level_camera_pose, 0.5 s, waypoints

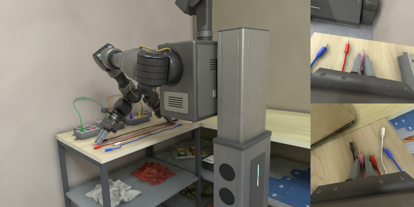R 75 365 1377, 53 78 34, 54 1 -84, 16. L -292 365 1059, -57 70 -43, -61 0 80, 10. Base. Camera 380, -1 18 98, 100 5 0
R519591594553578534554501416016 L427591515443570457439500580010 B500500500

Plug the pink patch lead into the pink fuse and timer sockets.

R519591594553578534554500416000 L427591515444570457439500580000
